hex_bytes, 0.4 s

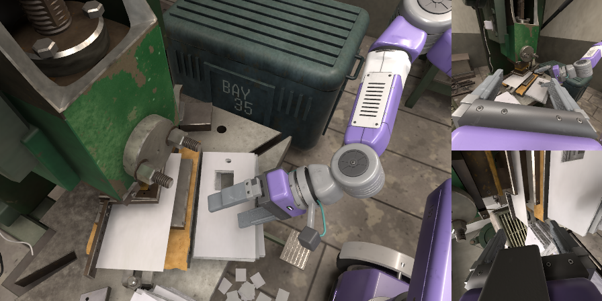R 2 538 223, -86 50 -8, 50 87 5, 94. L 44 368 -70, -44 7 90, 89 14 42, 94. Camera 702, -1 84 55, 100 1 0

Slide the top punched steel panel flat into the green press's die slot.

done
